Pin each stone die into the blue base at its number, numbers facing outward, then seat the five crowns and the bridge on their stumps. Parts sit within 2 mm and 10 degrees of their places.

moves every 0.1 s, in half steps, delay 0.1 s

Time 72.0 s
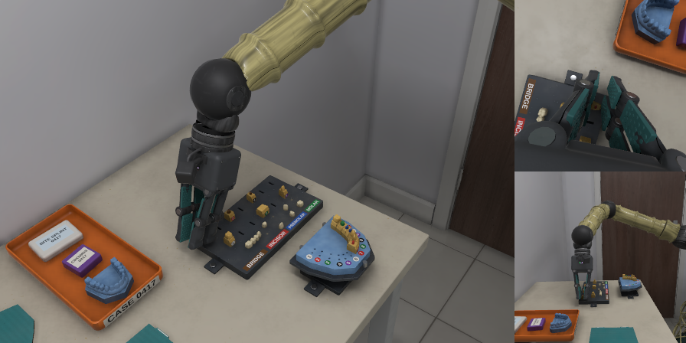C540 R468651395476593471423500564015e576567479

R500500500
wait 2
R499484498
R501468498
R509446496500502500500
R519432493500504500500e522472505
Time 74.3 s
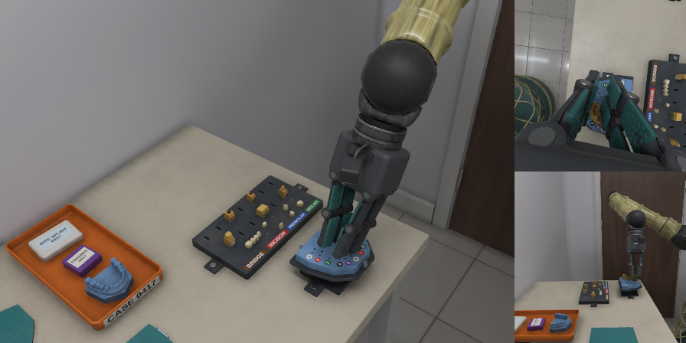C540 R521638376472593476435500576015e600549486

hold
R499500498
R499500498
R502502499502502501500
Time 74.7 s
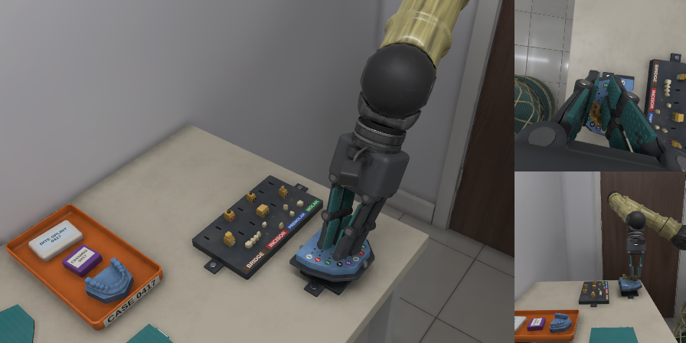C540 R521638376472593476435500576015e599549486

R502502501
R502502501
R500504500
R500504500
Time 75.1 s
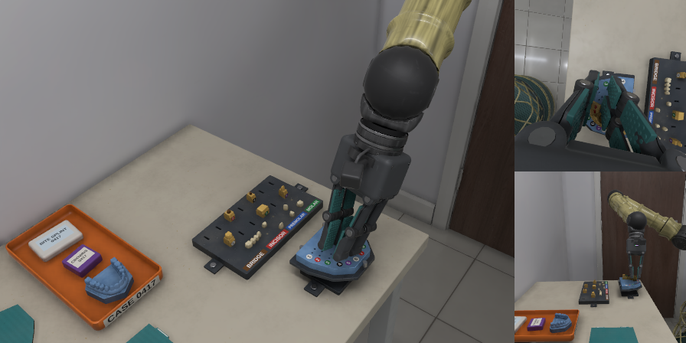C540 R522639376471593477435499576015e599548486

R500504500
R502506499
R502510499
R500512500
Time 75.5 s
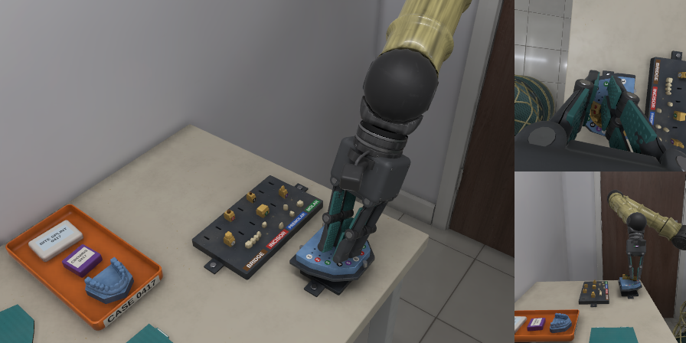C540 R522641376471593477435499576015e599549486

R499510498
hold
R500502500
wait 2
R500502500500500500510
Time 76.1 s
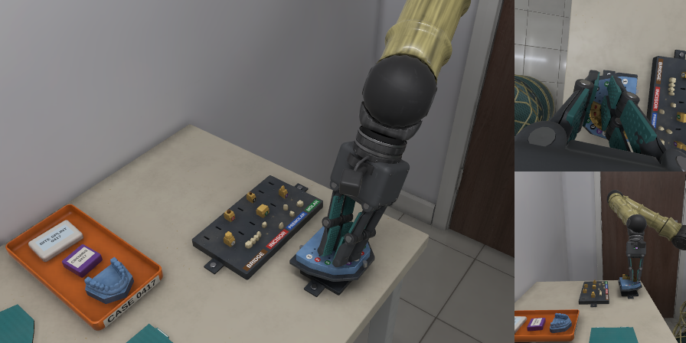C540 R522642376471593477435499576015e599549486

R500502500500500500506
hold
hold
hold
